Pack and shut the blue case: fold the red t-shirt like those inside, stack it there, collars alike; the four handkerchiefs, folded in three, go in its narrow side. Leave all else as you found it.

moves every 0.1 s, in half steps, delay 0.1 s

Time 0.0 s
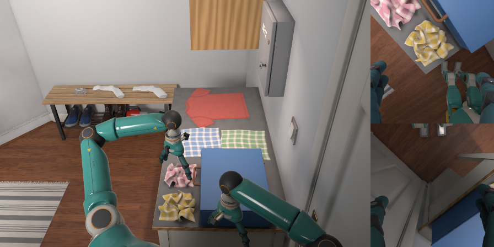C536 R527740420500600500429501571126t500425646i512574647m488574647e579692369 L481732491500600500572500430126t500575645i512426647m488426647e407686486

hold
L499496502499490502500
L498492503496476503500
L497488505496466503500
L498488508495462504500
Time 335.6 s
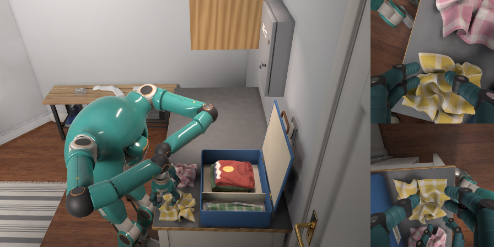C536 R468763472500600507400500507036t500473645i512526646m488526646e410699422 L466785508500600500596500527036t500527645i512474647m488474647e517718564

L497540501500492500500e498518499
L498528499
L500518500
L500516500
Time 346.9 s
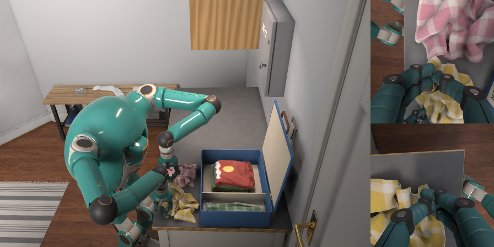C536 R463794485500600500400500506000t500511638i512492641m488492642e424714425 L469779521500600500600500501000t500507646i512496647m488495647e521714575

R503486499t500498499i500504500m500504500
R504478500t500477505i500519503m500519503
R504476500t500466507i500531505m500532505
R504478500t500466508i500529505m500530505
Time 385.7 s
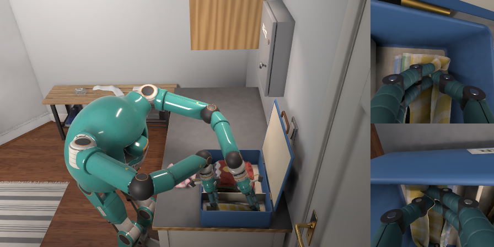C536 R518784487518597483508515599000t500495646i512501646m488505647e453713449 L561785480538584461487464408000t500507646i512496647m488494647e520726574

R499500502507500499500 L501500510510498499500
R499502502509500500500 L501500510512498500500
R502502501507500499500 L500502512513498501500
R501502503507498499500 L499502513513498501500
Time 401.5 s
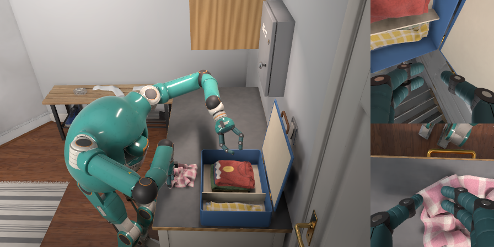C536 R468791528501600507497493600026t500478646i512521647m488521647e454721451 L545739523536554424588453509024t500521645i512480647m488480647e515715641

R500514500
R500508500
hold
hold
R501504498504500500500
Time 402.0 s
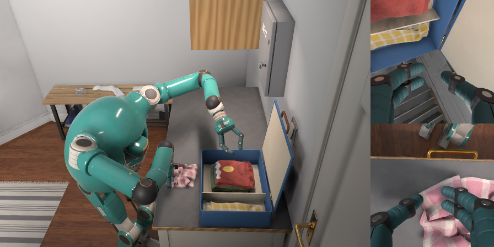C536 R468793528500600507498493600025t500478645i512521647m488521647e454722452 L544739523536554424588453509024t500521645i512480647m488480647e515715641

R501504498507500499500
hold
R500504500503500499500
Rt500498501
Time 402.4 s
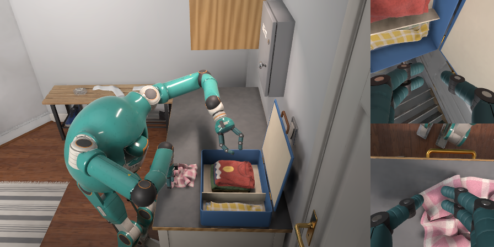C536 R468793527501600510498490600025t500479645i512521647m488521647e453723450 L544739523536554424588453508024t500521645i512480647m488480647e515715641

hold
R501504503t500502501i500495500m500495500
R500504504t500504501
R501504507i500494500m500494500
R500506509t500505500i500494500m500494500
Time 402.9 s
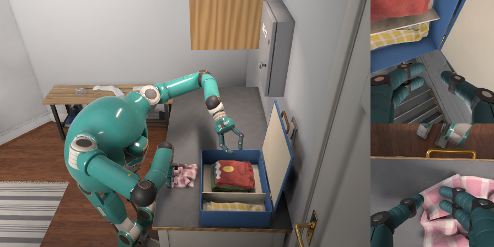C536 R468793528501600509498491600021t500479646i512517647m488517647e453723450 L544739523536554424588453509024t500521645i512480647m488480647e515715641

R500506509t500507500i500494500m500494500
R499506511t500507499i500494500m500494500
R499506511t500507499i500494500m500494500
R499506511t500507499i500494499m500494499
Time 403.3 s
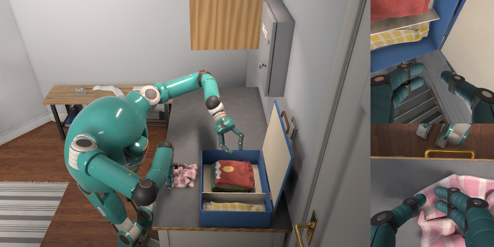C536 R468793529501600509498491600010t500483646i512510647m488511647e454723451 L545739523536554424588453509024t500521645i512480647m488480647e515715641

R500504509i500494500m500494500
R500504509t500506500i500494500m500494500
R500504509t500505500i500495500m500495500
Rt500506500i500495500m500495500
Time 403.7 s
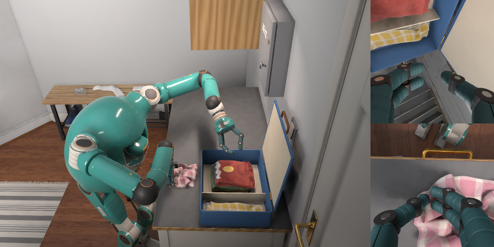C536 R468793530501600510498490600000t500488646i512504647m488504647e454723452 L544739523536554424588453509024t500521645i512480647m488480647e515715641

Rt500507499i500496499
Rt500508499
Rt500510496i500492497m500494497
Rt500521488i500483491m500484491
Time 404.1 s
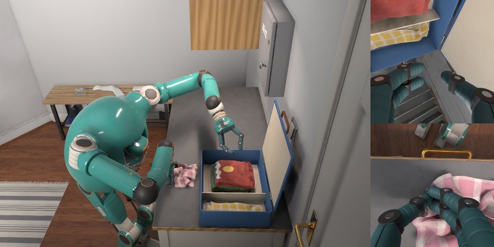C536 R468793531501600510498490599000t500492647i512502647m488501647e455723453 L545739523536554424588453509024t500521645i512480647m488480647e515715641

Rt500530480i500476485m500476485
Rt500529478i500476484m500476484
Rt500527480m500478485
Rt500526481i500478486
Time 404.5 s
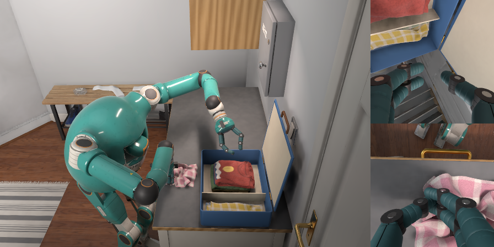C536 R468794531501599510498490599000t500500642i512494643m488494644e455724453 L545739523536554424588453509024t500521645i512480647m488480647e515715641

Rt500520486i500485490m500484490
Rt500517487m500486491
Rt500517487
Rt500517489
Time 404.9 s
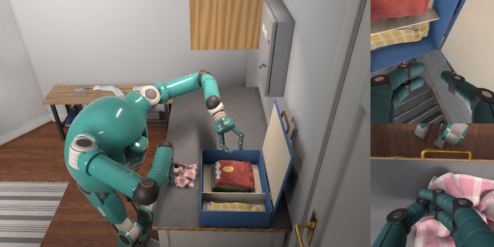C536 R468794531501599510498490599000t500507638i512490641m488491642e455724453 L545739523536554424588453509024t500521645i512480647m488480647e515715641

hold
R500494500t500512493i500490494m500489493
R499482497t500509494i500492495m500491494
R499476497497500501500t500507496i500494496m500493496
R499474497t500505497i500495497m500494497
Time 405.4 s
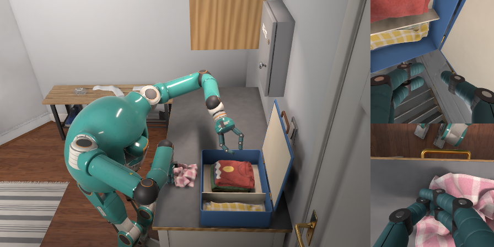C536 R468792531501599510498490599000t500508639i512491642m488491642e454723452 L545739523536554424588453509024t500521645i512480647m488480647e515715641

R499474497t500504497i500495497m500495497
R502474497498500499500t500504498i500496498
R502474497499500497500t500503498m500495497
R502474497
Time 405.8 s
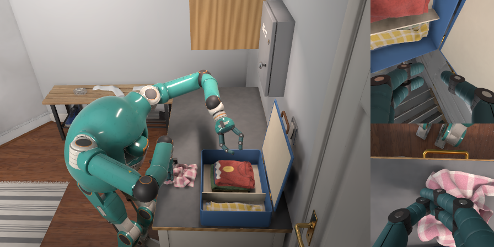C536 R468786530501600509498491600000t500507640i512492643m488492643e455719452 L545739523536554424588453509024t500521645i512480647m488480647e515715641

R502474497499500497500t500488506i500512504m500511504e497476496
R501474498e499474497
R501474498499500497500
R500476496
